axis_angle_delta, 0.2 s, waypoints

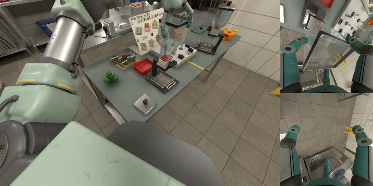R 403 -372 453, 54 -13 -83, 51 -74 44, 142, tips 0 -82 147, 71 41 147, -71 41 147. L 650 139 366, 35 -14 -93, 75 64 19, 109, tips 0 64 147, 51 -31 147, -54 -31 147. Base. Head 27 52. Camera 93 32 562, 55 28 -79, 45 -89 0

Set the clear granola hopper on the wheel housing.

right position: 0.0 0.0 0.0; rotation: -0.72 -0.68 0.16 0.1; middle: 0.0 0.0 0.0
left position: -0.1 0.1 -0.3; rotation: -0.55 -0.23 -0.80 0.1; gripper: 9.4; thumb: 0.0 -2.4 0.0; index: -2.8 1.7 -0.3; middle: 3.1 2.1 -0.4
base: 0.0 0.0 0.0
head: -0.1 0.0
